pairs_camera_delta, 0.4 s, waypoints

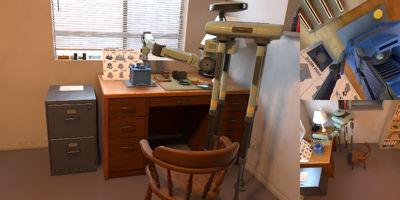R -39 -316 2327, -4 95 30, -22 29 -93, 19. Base. Camera 576, 5 -95 -31

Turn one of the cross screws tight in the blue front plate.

position x=+7 y=-13 z=-3 rotation rx=+0.0 ry=+0.6 rz=+0.2 grip=+1
